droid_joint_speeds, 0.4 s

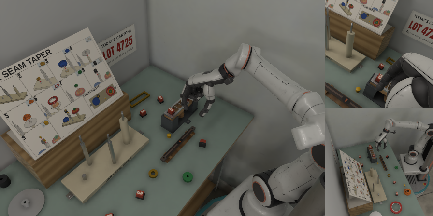R joints 21 -21 118 16 79 -69, 452 22 153, -9 27 -96, 94 35 1, 29, tips 21 31 176, 21 102 178, 9 62 105, -14 57 94, -30 56 85. Torso joints 252. Camera -52 585 920, 55 -44 -71, -63 -78 -1

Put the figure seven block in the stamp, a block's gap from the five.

[0.40, 0.36, 0.15, -0.01, 0.72, -1.15, 0.79, 0.000, 0.000, 0.000, 0.000, 0.000, 0.000, 0.000, 0.000, 0.000, 0.000, 0.000, 0.000, 0.000, 0.000, 0.000, 0.000]
